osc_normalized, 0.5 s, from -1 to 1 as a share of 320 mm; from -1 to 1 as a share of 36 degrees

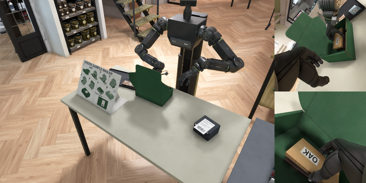R 520 3 50, 3 0 -100, 100 5 3, 52, tips 12 3 105, 17 68 106, 3 67 106, -11 66 102, -23 67 92. L 447 225 162, 25 -1 -97, -66 73 -18, 35, tips 12 -15 104, 18 -63 105, 3 -63 105, -11 -64 102, -23 -66 92. Base. Camera 1535 723 1023, -59 -52 -62, -63 77 -5

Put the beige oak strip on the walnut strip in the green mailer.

[-0.002, 0.000, -0.025, -0.002, 0.023, -0.005, 0.08, 0.000, 0.000, 0.000, 0.000, 0.000, 0.000, 0.000, 0.000, 0.000, 0.000, 0.000, 0.000, 0.000, 0.000, 0.000, 0.000, 0.000, 0.000, 0.000, 0.000, 0.000, 0.13, 0.000, 0.000, 0.000, 0.000, 0.000, 0.000, 0.000, 0.000, 0.000, 0.000, 0.000, 0.000, 0.000, 0.000, 0.000, 0.000, 0.000, 0.000]
